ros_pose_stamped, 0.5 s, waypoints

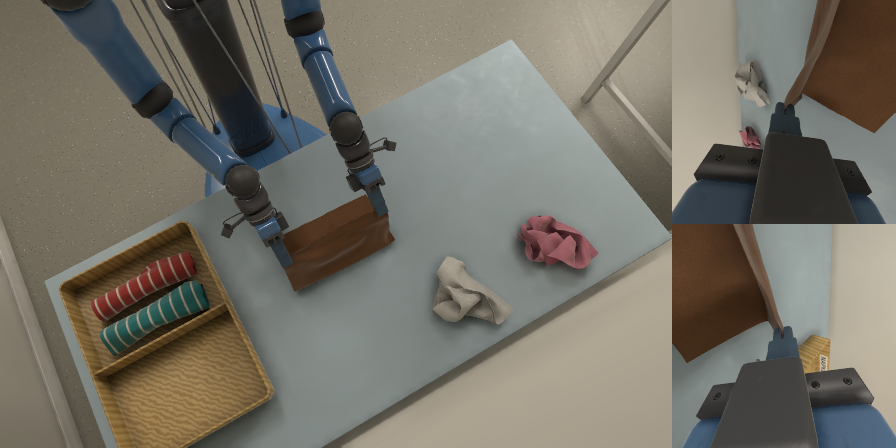R 580 -112 113, 74 0 -67, 67 0 74, 2. L 582 155 114, 75 0 -67, -67 1 -75, 2. Base. Camera 932 -107 1318, -29 12 -95, 49 87 -4
right_pose: {position: {x: 0.5805, y: -0.1117, z: 0.1127}, orientation: {x: 0.646, y: 0.646, z: 0.288, w: 0.289}}
right_gripper: {position: 0.0018}
left_pose: {position: {x: 0.5823, y: 0.1551, z: 0.1140}, orientation: {x: -0.644, y: 0.647, z: -0.287, w: 0.291}}
left_gripper: {position: 0.0018}
base: {forward: 0.0000, left: 0.0000, turn_left: 0.000}

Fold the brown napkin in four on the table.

right_pose: {position: {x: 0.5413, y: -0.1118, z: 0.0879}, orientation: {x: 0.649, y: 0.649, z: 0.280, w: 0.280}}
right_gripper: {position: 0.0003}
left_pose: {position: {x: 0.5434, y: 0.1552, z: 0.0893}, orientation: {x: -0.646, y: 0.651, z: -0.279, w: 0.284}}
left_gripper: {position: 0.0003}
base: {forward: 0.0001, left: 0.0000, turn_left: 0.000}
